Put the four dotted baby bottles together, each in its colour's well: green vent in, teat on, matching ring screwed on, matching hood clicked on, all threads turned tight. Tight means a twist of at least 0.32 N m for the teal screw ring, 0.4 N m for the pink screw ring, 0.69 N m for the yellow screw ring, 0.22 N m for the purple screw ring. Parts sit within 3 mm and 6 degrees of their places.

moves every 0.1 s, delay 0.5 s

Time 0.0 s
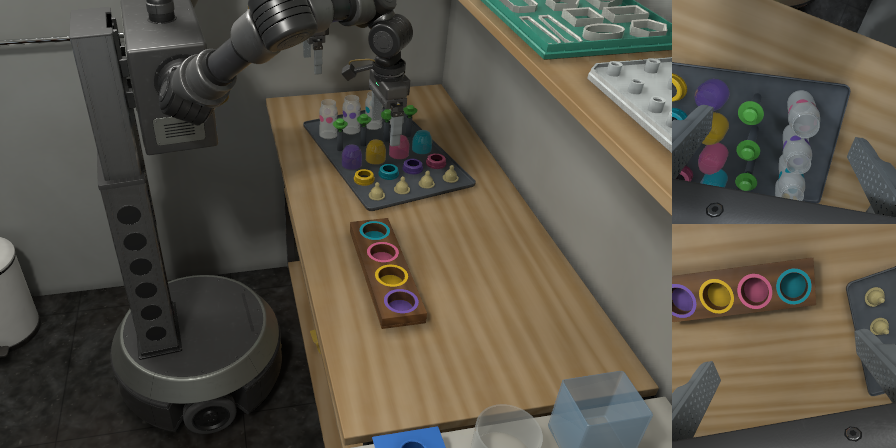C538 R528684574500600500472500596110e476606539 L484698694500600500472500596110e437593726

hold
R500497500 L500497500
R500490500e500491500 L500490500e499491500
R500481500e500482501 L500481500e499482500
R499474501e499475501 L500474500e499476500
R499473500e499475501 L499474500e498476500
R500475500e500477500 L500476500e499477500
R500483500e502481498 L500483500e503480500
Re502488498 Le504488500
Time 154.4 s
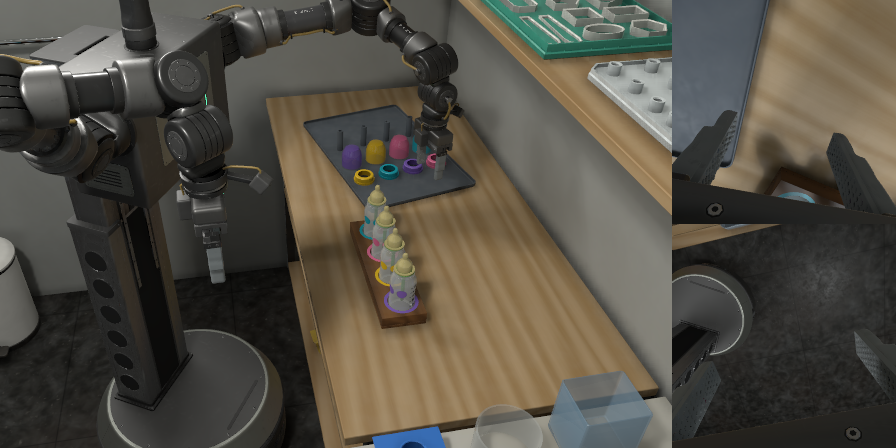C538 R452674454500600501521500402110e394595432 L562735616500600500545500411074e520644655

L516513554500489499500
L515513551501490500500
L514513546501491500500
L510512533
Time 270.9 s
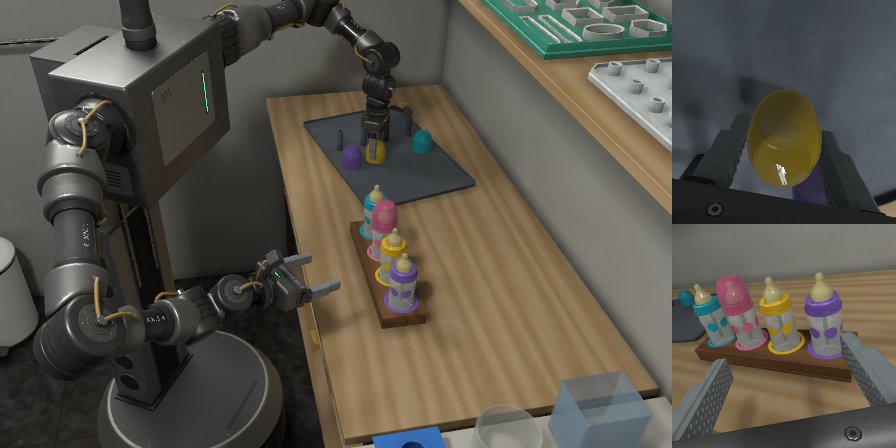C538 R495725504579520558559501420088e407682418 L531759676500600500466500406054e488656703

L499473449e525483477
L498478446e528478472
L499480445e529474467
L499482445500501500500e529473461
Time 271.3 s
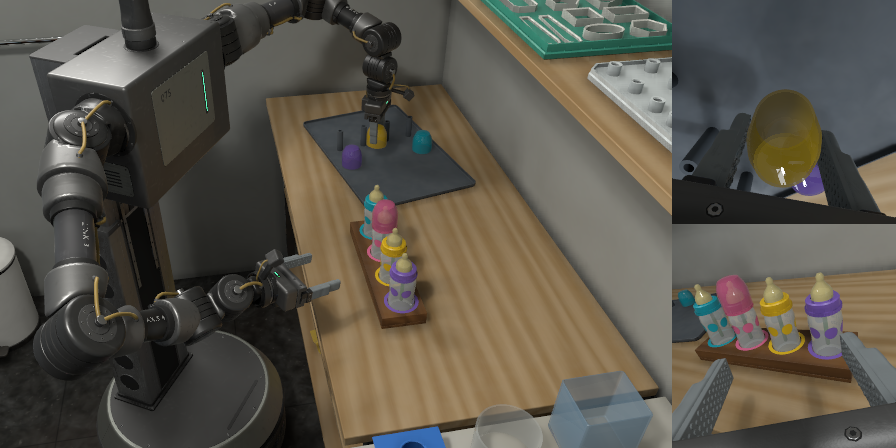C538 R495725504579520558559501420088e407682418 L530743672500600500466500406054e485652705

L499482444e527475460
L498483444
L498485444499501501500e523480455
L498485443e521477451
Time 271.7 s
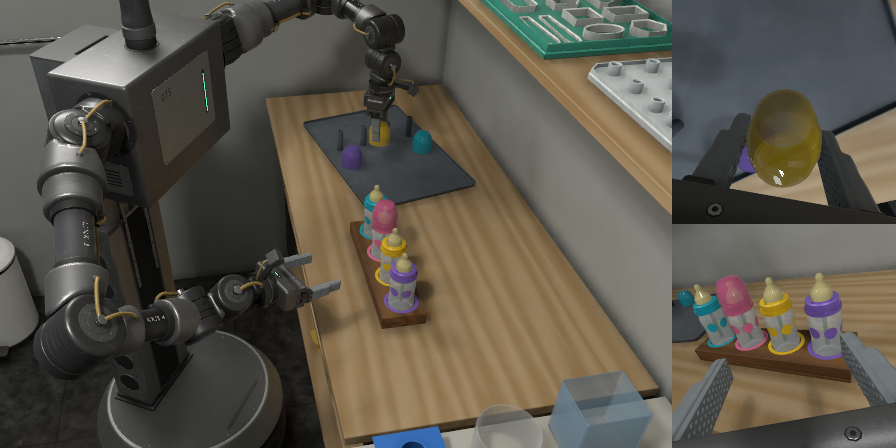C538 R495725504579520558559501420088e407682418 L531731652500600500465500406054e495646697

L499485443e518478449
L499486443500501500500
L499487443
L499487444
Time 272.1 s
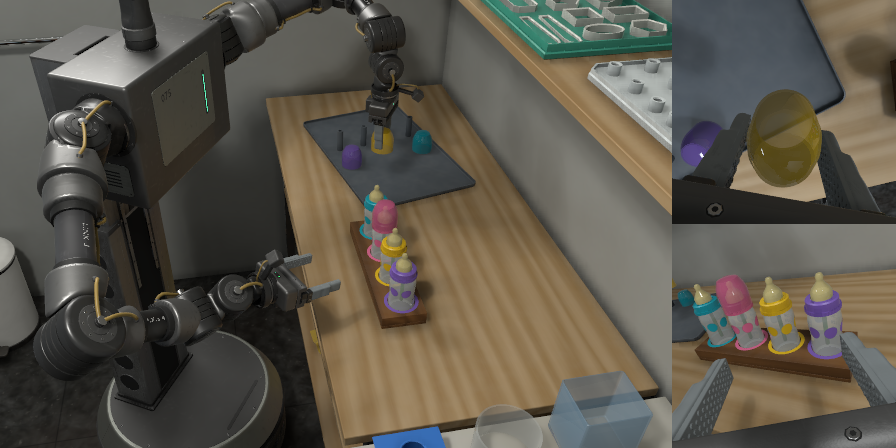C538 R495725504579520558559501420088e407682418 L531724630501600500465501406054e506636682

L499487444
L498488444499501500500
L499488443e502490446
L499489443
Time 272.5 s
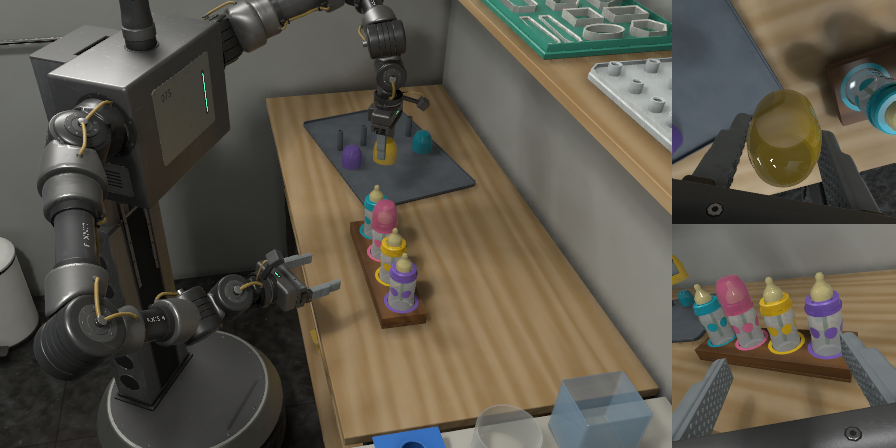C538 R495725504579520558559501420088e407683418 L532719607500600500464500407054e515628662

L499489442
L498491442500501500500e490489442
L498493442e486489441
L499496444e485495444
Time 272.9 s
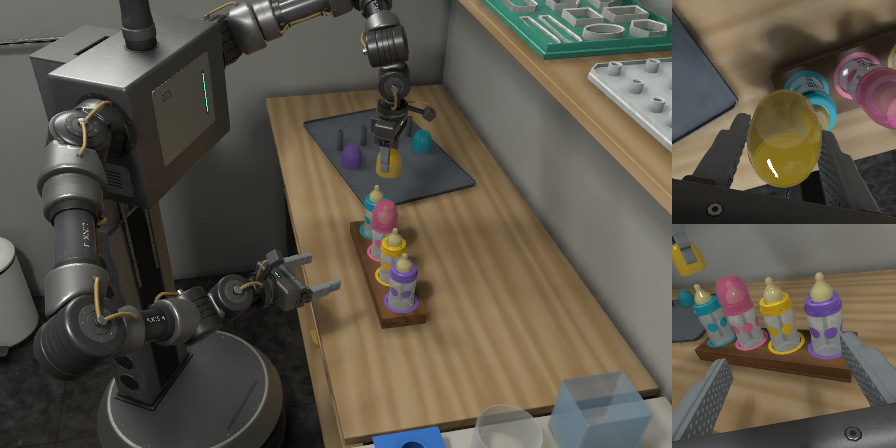C538 R495725504579520558559501419088e407683418 L532714585500600500463500407054e519625641

L499500448
L499508459
L500516472
L500520485
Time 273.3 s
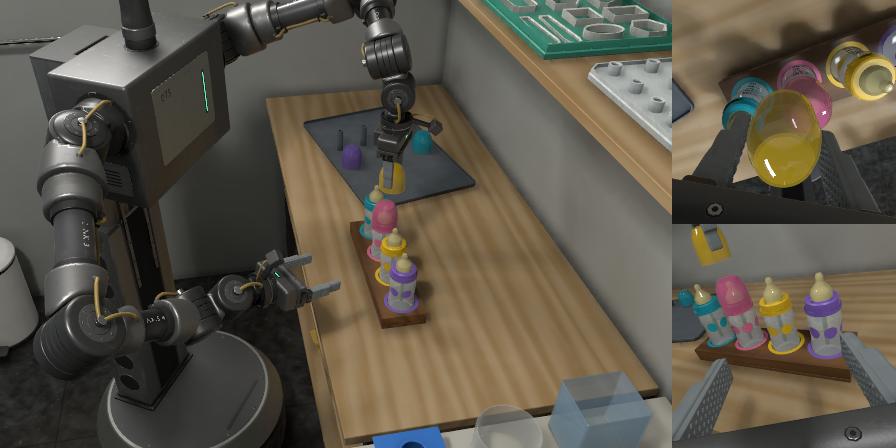C538 R495725504579520558559501419088e407682418 L532710562499600500462500407054e519621619

L500518494
L500511499
hold
hold
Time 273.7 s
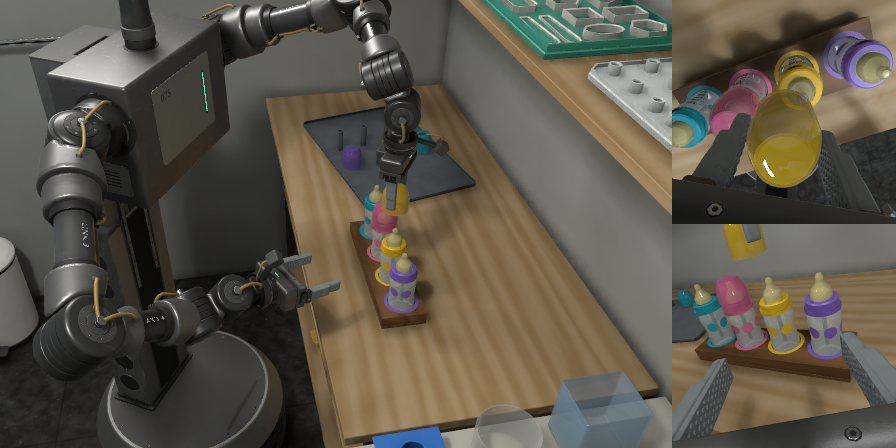C538 R495725504579520558559501419088e407682418 L533709541499600500461500408054e514621597

hold
hold
L501508501
L501517502
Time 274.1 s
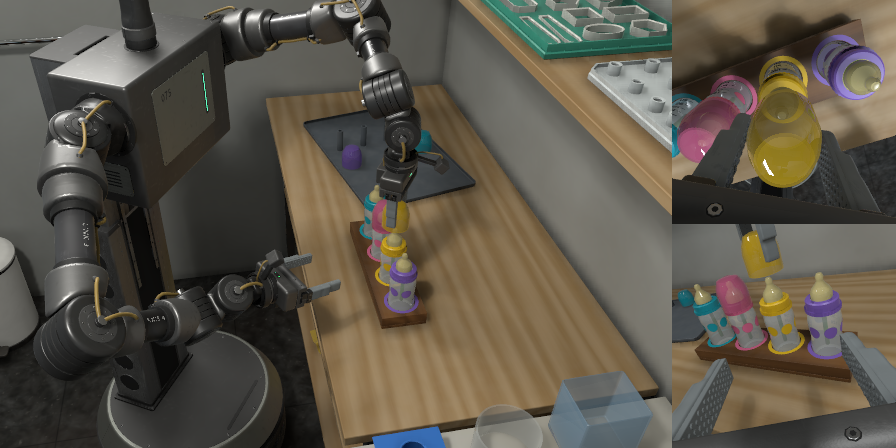C538 R495725504579520558559501420088e407682418 L533716537500600500461500408054e514627593

L501525502
L501526500
L500523500
L499517500
L499513500500501499504
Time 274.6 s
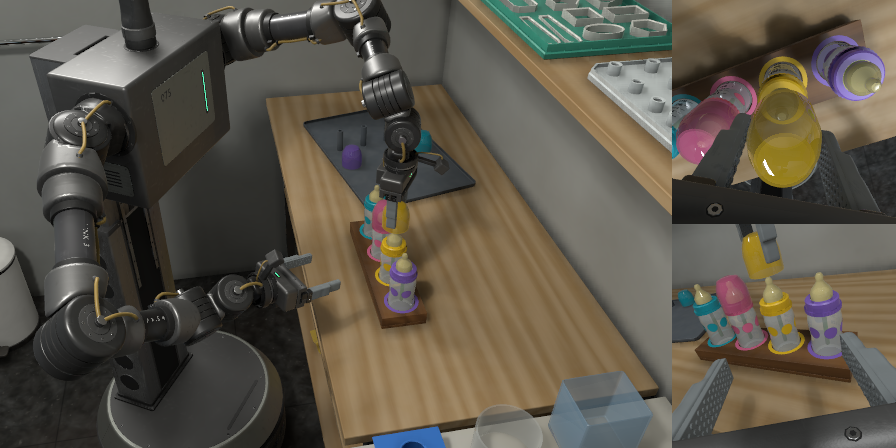C538 R495725504579520558559501420088e407682418 L533717537500600500462500408054e514627593

L500511500
L500508500500500500500
L500503500500500501515
hold
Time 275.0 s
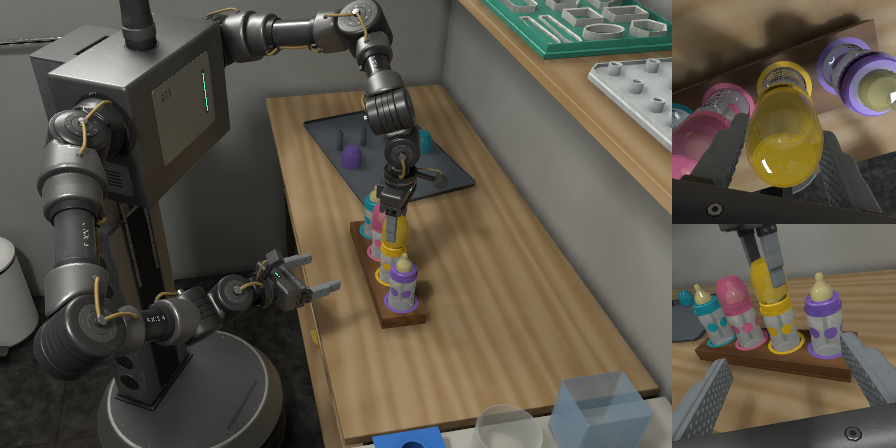C538 R495725504579520558559501420088e407682418 L533727537500600500462500408056e516634592

L500501501500500500500
hold
hold
hold
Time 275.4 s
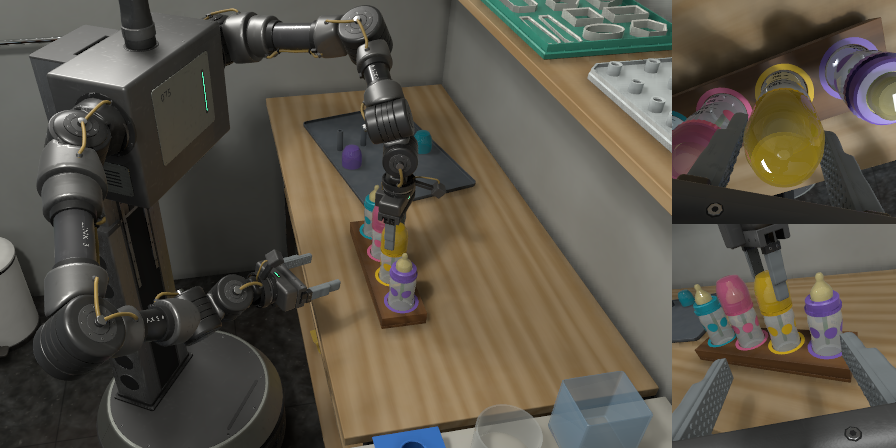C538 R495725504579520558559501420088e407682418 L533731537500600500461500408058e516637591

L500509500
L500520500
L499528500
L500527500
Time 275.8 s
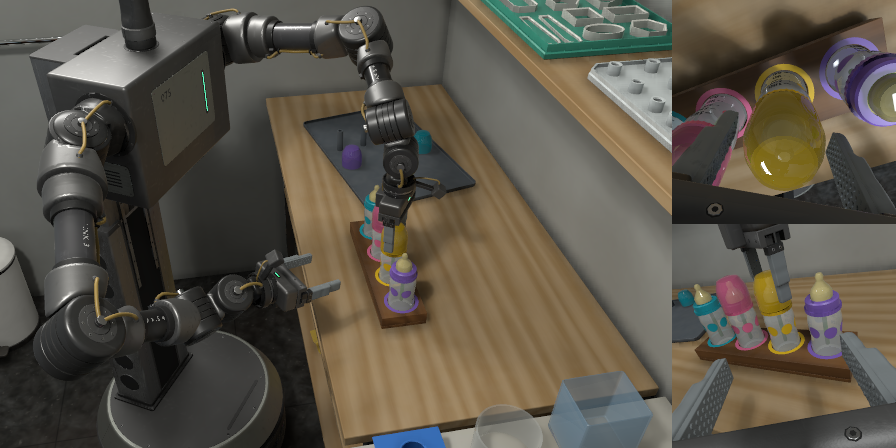C538 R495725504579520558559501420088e407682418 L533732537500600500461500408073e516637592

L500523500
L500518500
L500515500
L499518501
L499519501
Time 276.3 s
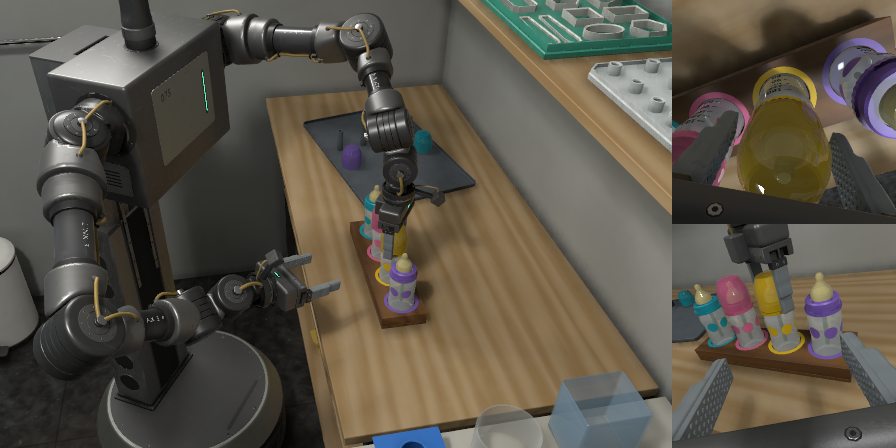C538 R495725504579520558559501420088e407682418 L533738537500600500461500408073e516641591

hold
hold
hold
hold
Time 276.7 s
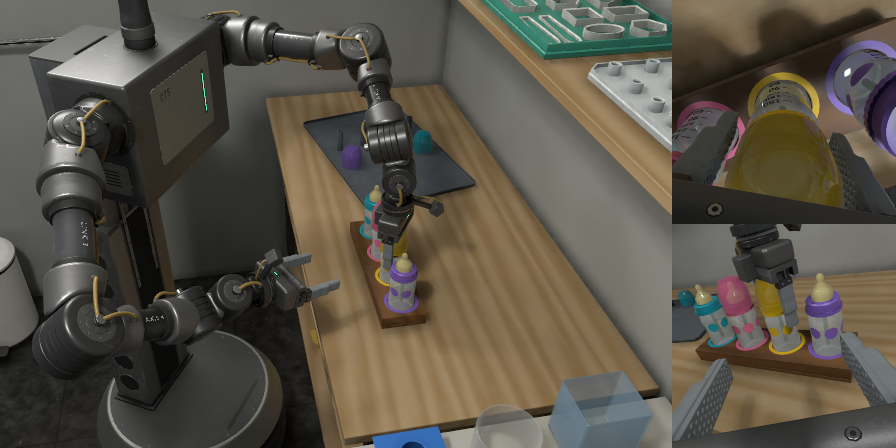C538 R494724504579520558559500420088e407682418 L533743537501600499461500408073e517646590

L500506502
L500492502
L500472501e499477504
L500452500500500500505e497463506
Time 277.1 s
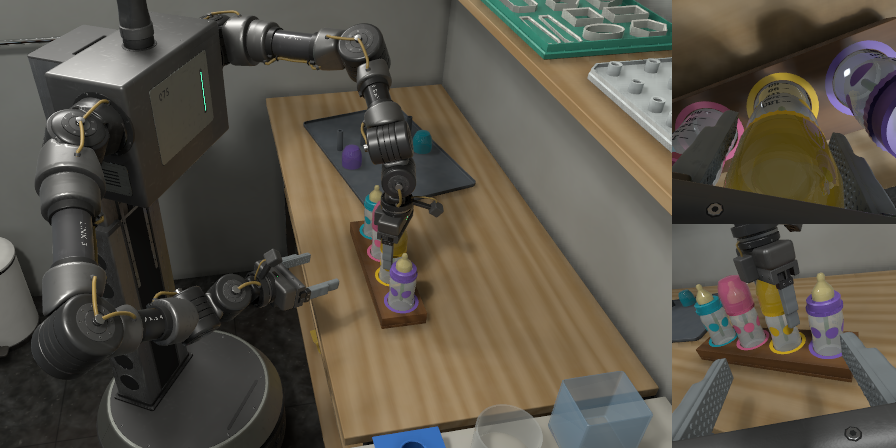C538 R494725504579520558559500420088e407682418 L533743537501600499461500408073e517646590

L499440501
L498443502
L501455507
L505468514
L509482528
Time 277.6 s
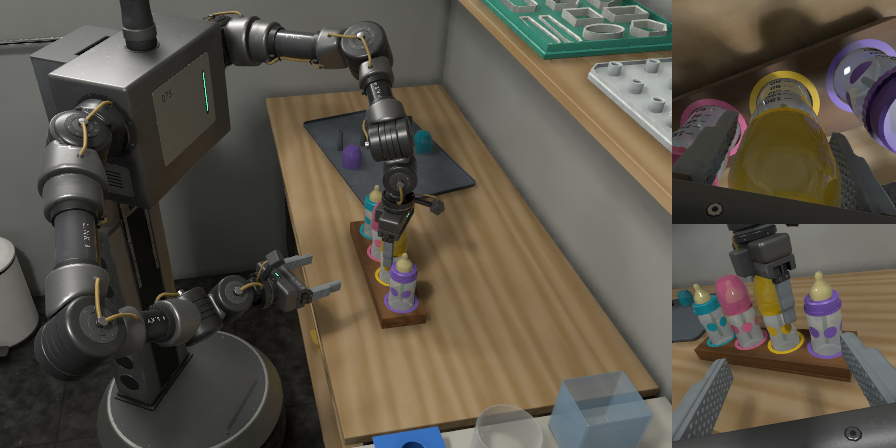C538 R495725504579520558559501420088e407683418 L533740537500600500461500408073e517643591

L511491541
L513500552500501500500
L514505557
L515509559e509498552
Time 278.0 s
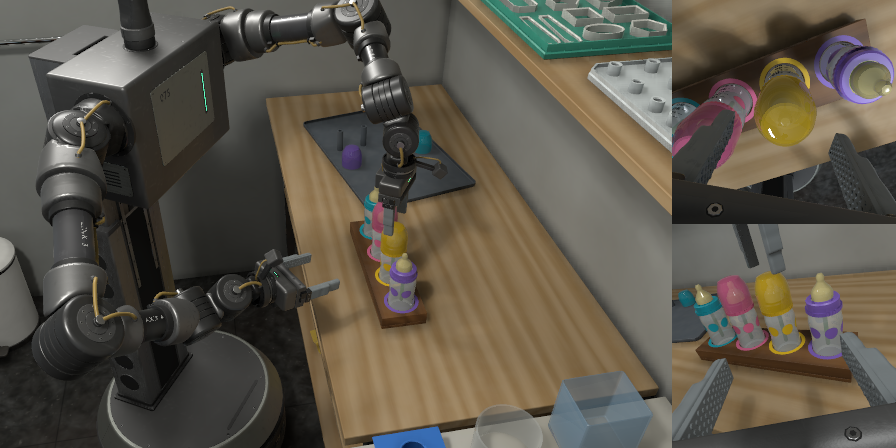C538 R494725504579520558559501420088e407682418 L533718538501600500461500408078e515628594

L515511558
L515512557
L515512557500501500500
L515512558
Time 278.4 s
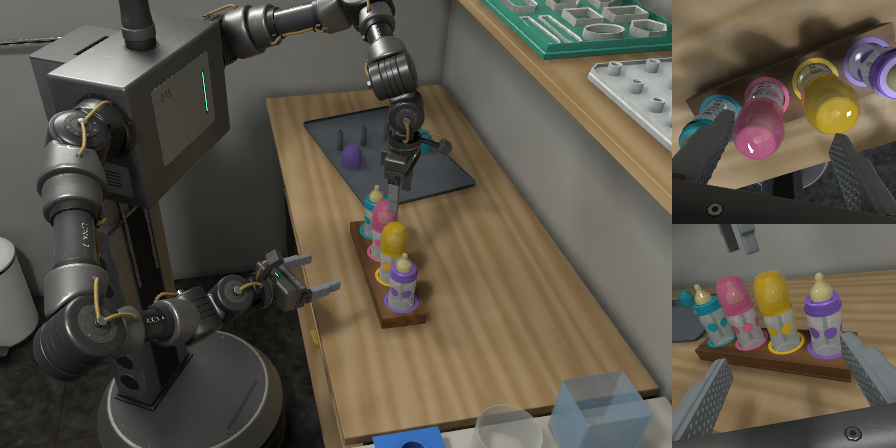C538 R495725504579520558559501420088e407682418 L536713553500600500461500408078e518623608

L514513558
L514513557501501500500e497514547
L514513556
L515514557
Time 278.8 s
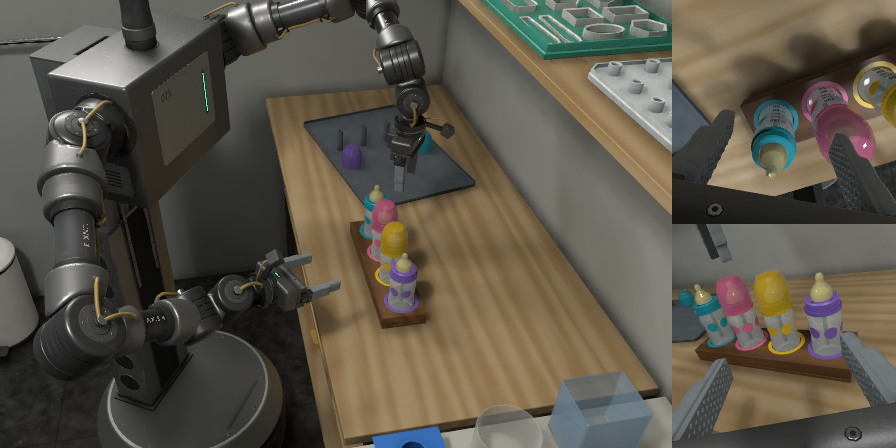C538 R495725504579520558559501420088e407682418 L542717576500600499460500408078e520624629

L515514556500501500500
L515514557e490517540
L515513557500501500500e490519536
L514514557e489515532
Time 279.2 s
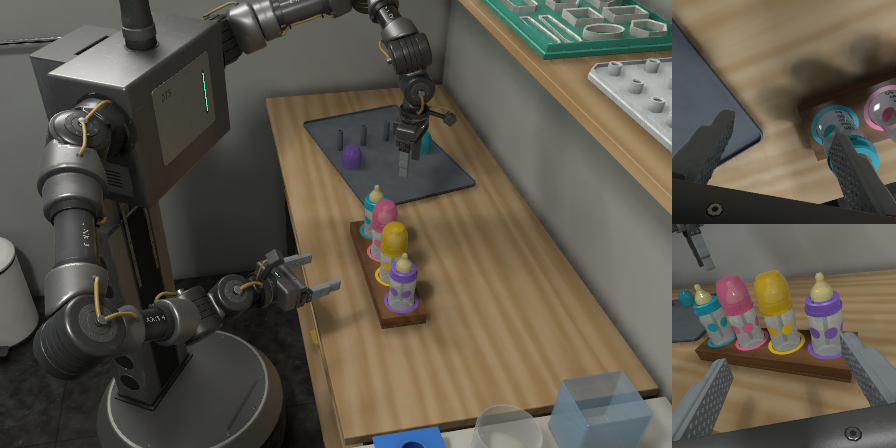C538 R495725504579520558559501420088e407682418 L547723602500600500458500409078e518630653

L515515557e489513528
L515514557500501500500e489515526
L515514557e489516524
L514515557e491515519
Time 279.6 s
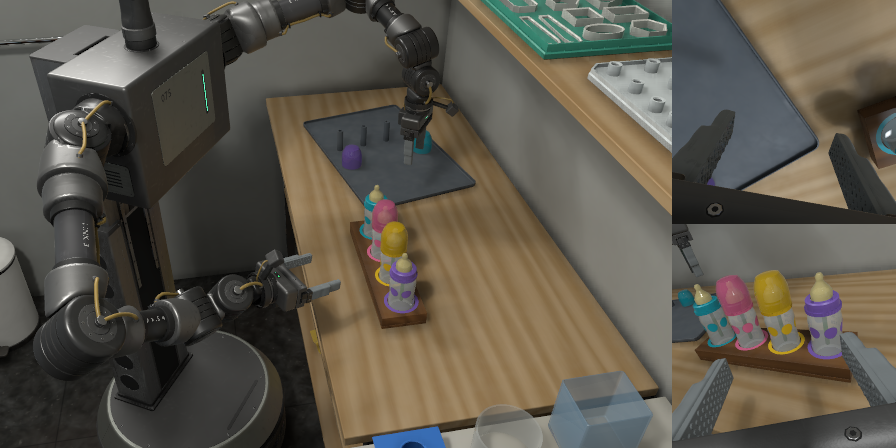C538 R495725504579520558559501420088e407682418 L552728622500600500458500409078e515634665

L515515557501501499500e493518515
L515514557
L514514556
L514513553
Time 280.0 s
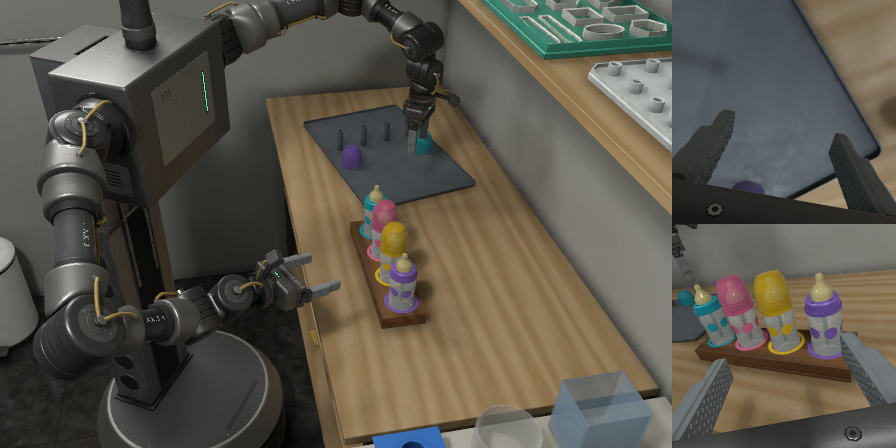C538 R495725504579520558559501420088e407682418 L557733645500600499457499410078e510640677

L512512547
L510509536
L506506524500501500500e504513493
L504503512e504511495
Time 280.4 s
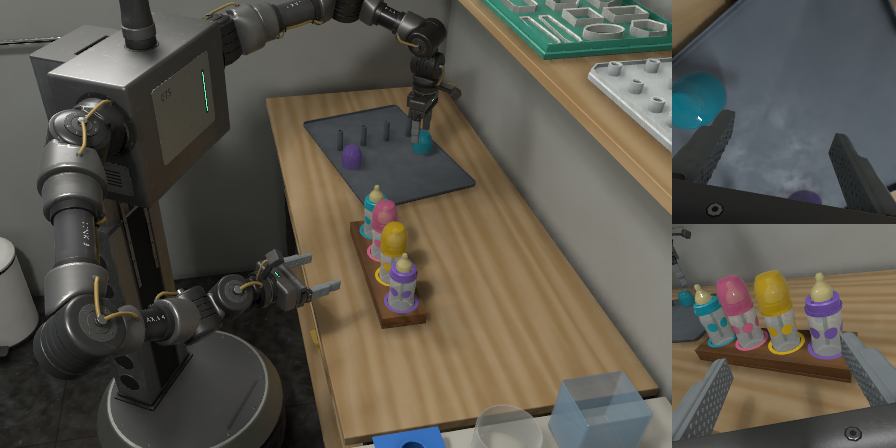C538 R495725504579520558559501420088e407682418 L562739668500600500455500410078e507647683

hold
hold
hold
hold
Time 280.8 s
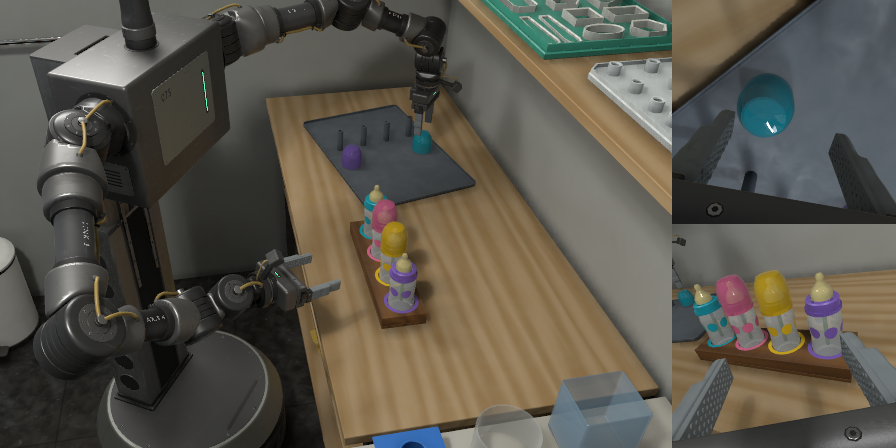C538 R495725504579520558559501420088e407682418 L566744687500600500455500410078e508651682

L499510500
L499520500
L499529500
L501530500
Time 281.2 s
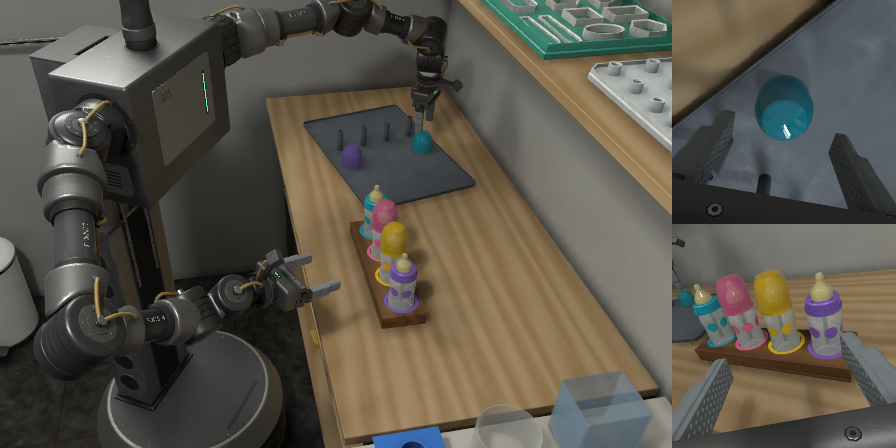C538 R495725504579520558559501420088e407683418 L567745691500600499455499411078e509654680

L500526500
L500517500
L500509500
hold
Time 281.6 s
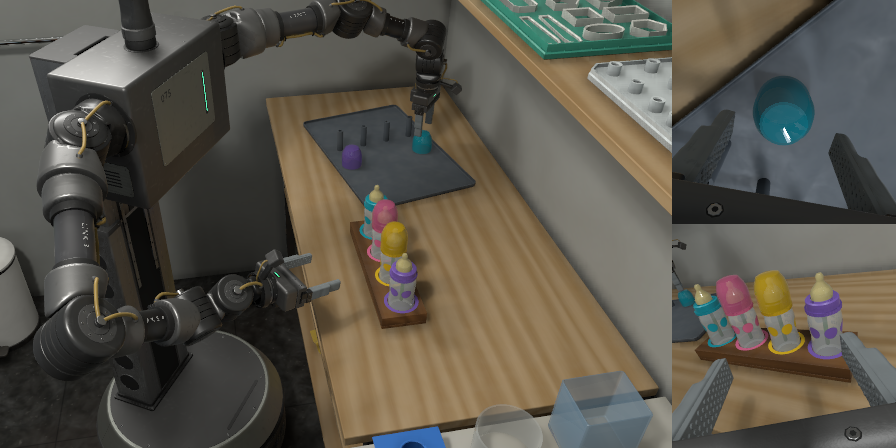C538 R495725504579520558559501420088e407682418 L566750690500600500455499411078e510658679

hold
L500499500500500500474
hold
hold
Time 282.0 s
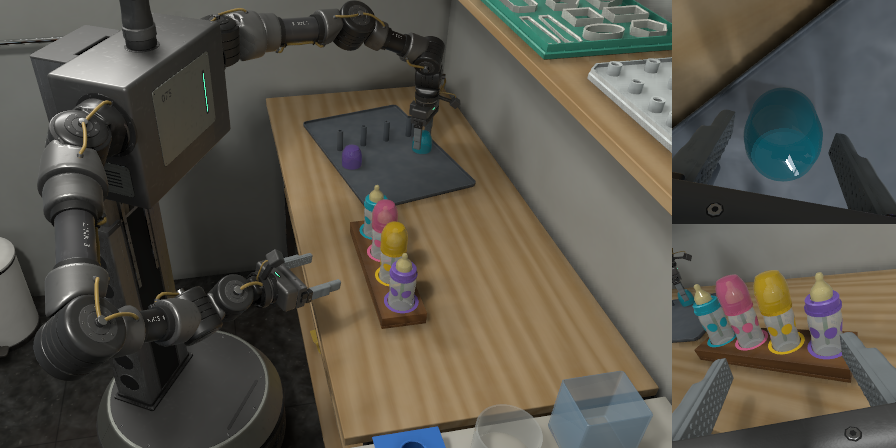C538 R495725504579520558559501420088e407682418 L567759690500600500455499411078e511663677

hold
hold
hold
hold
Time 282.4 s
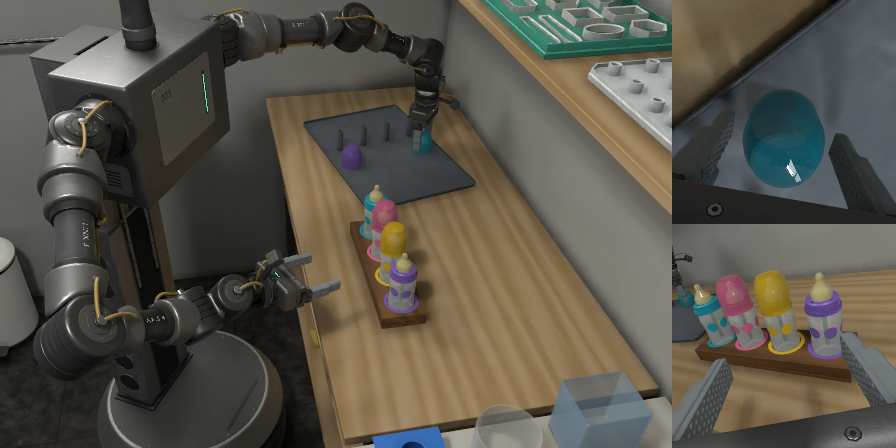C538 R495725504579520558559501420088e407682418 L567760690500600500455500411066e511664677

L500491500500500500497
L499482498500500500497
L496478491
L491480481
L486480469
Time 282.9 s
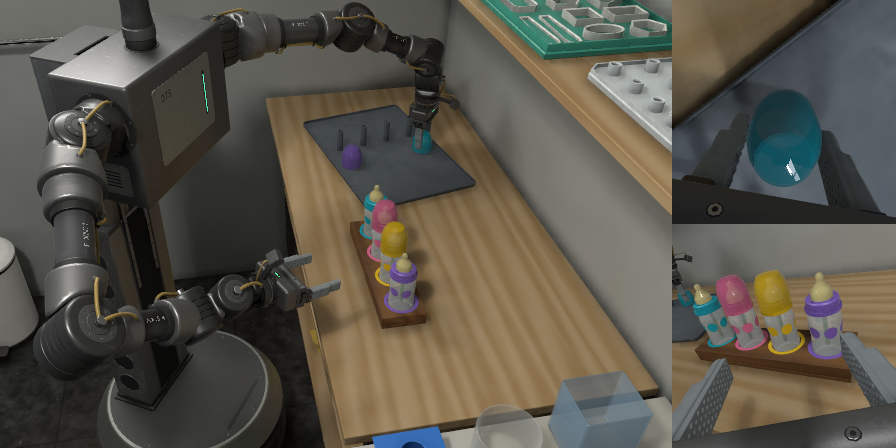C538 R495725504579520558559501420088e407682418 L567759690500600500455500411054e511664677

L483479459
L481478453
L480478451
L479479450
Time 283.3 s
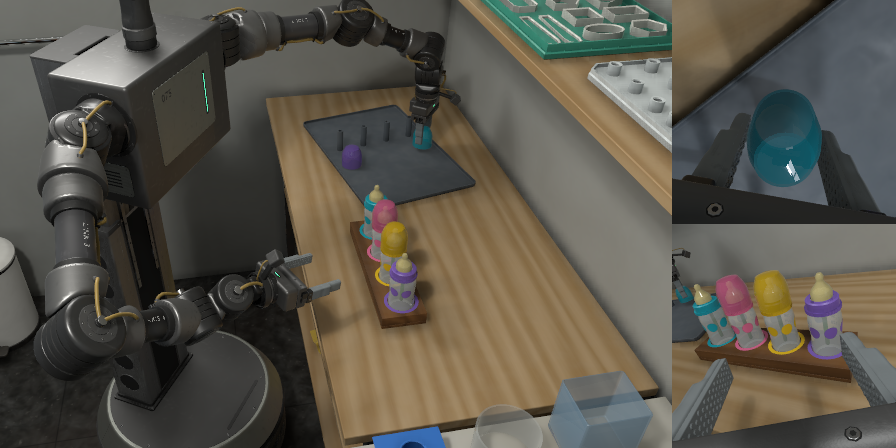C538 R495725504579520558559501420088e407682418 L566754689500600500455500411054e510660679

L479480450
L479480451500501500500e504487493
L480480450e508481486
L479480450e509481484
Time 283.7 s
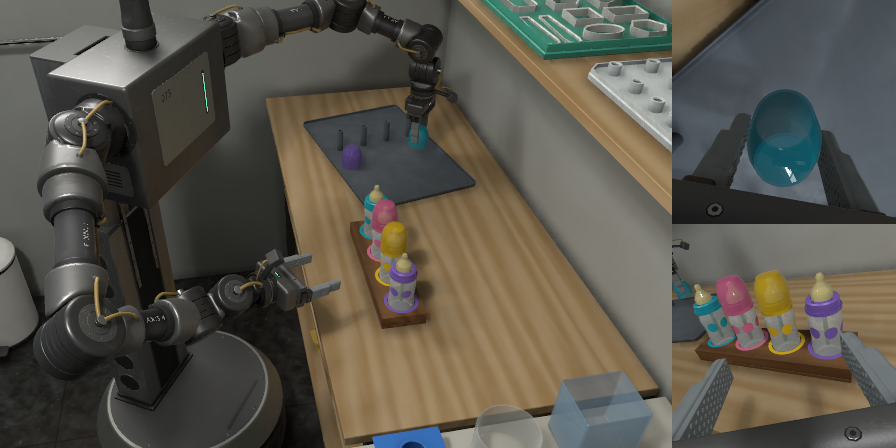C538 R495725504579520558559501420088e407683418 L561746675500600500455500411054e505653686

L479480449e511477478
L479480450e511479477
L479481451e512482473
L479481451e511479471
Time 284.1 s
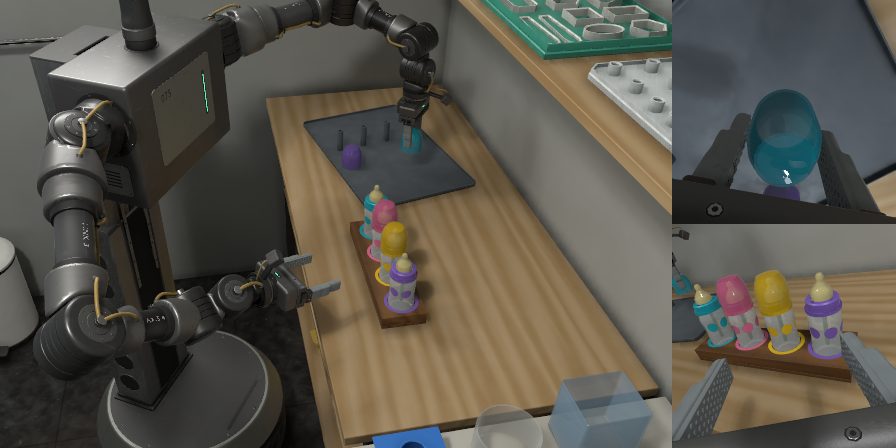C538 R495725504579520558559501420088e407682418 L553738654501600500454500411054e505649686

L479481450e511478467
L479481450500501501500e511482466
L479482451e510484464
L480482450e508480461
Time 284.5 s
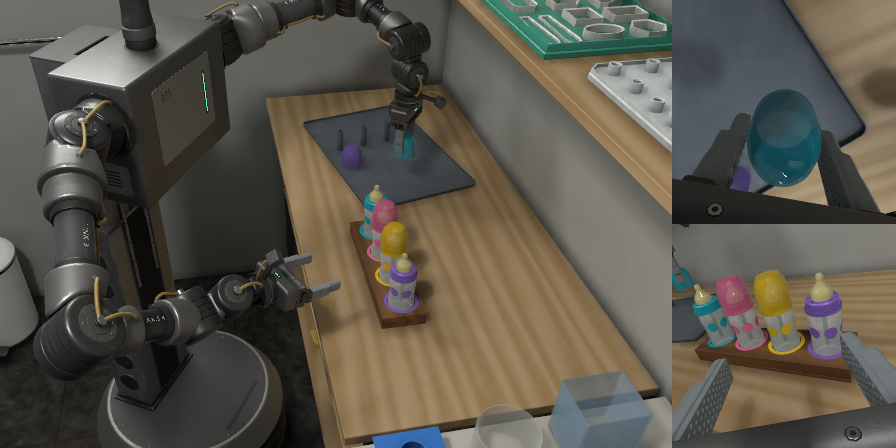C538 R495725504579520558559501420088e407682418 L546730634501600500454501411054e509640678

L480483450e505475457
L479484450
L480486452
L483492459
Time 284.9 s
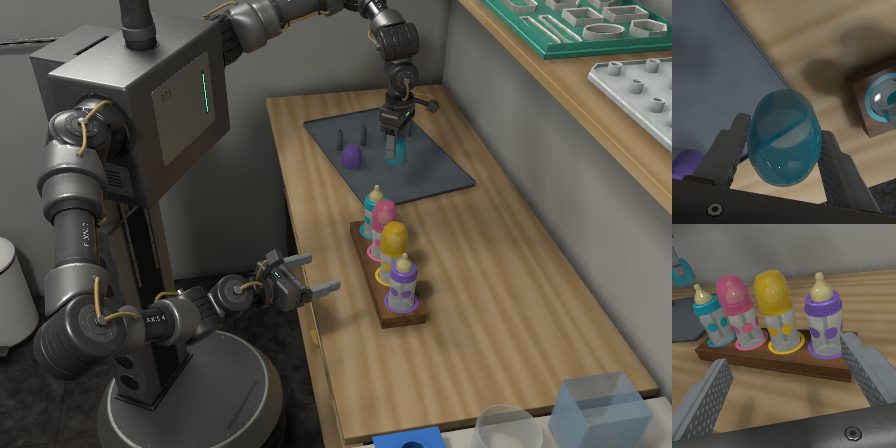C538 R495725504579520558559501420088e407682418 L537721612500600500453501412054e516631662

L486499468
L491507481
L496511491
L499508498
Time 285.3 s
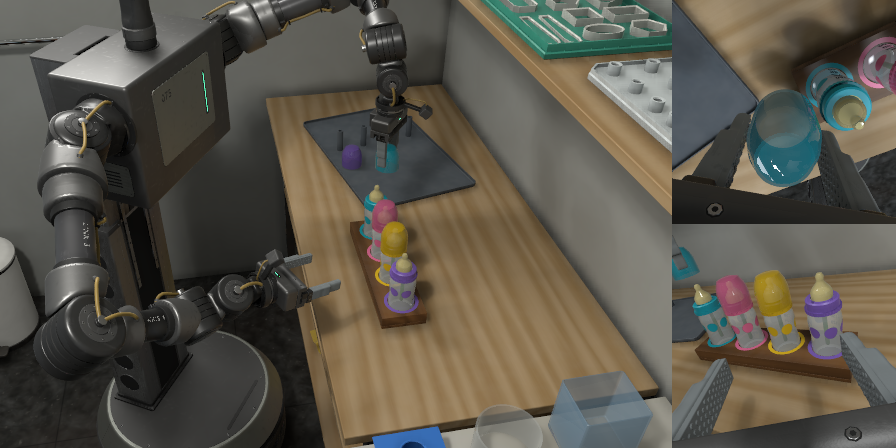C538 R495725504579520558559501420088e407682418 L530715591500600501453501412054e518623645

hold
hold
L500500500
hold
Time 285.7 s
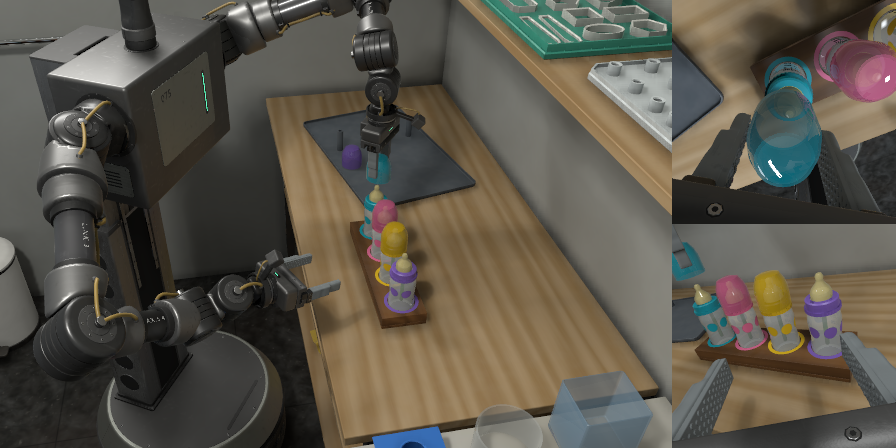C538 R495725504579520558559501420088e407682418 L526714580500600501453501412054e519623637

L501505500
L501513499
L501521499
L501525500
